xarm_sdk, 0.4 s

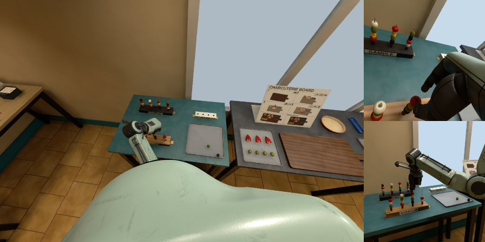R 579 9 163, 12 7 -99, 48 -88 0, 17, tips 19 31 148, 20 80 150, 8 54 76, -14 51 68. Base. Camera 98 -24 927, 53 -19 -83, -34 -94 0
arm.set_servo_cartesian([578.9, 8.5, 162.7, -179.9, -8.0, 28.4])
arm.set_gripper_position(125)
arm.move_thumb(19.4, 31.2, 148.3)
arm.move_index(20.1, 80.5, 150.2)
arm.move_middle(8.1, 54.0, 76.1)
arm.move_ring(-13.7, 51.1, 67.8)
base.move(0.0, 0.0, 0.0)

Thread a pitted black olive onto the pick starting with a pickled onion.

arm.set_servo_cartesian([536.3, -52.9, 195.5, -179.9, -7.5, 21.3])
arm.set_gripper_position(126)
arm.move_thumb(19.2, 30.4, 148.3)
arm.move_index(19.7, 80.9, 150.1)
arm.move_middle(8.2, 53.9, 86.0)
arm.move_ring(-13.7, 48.5, 78.4)
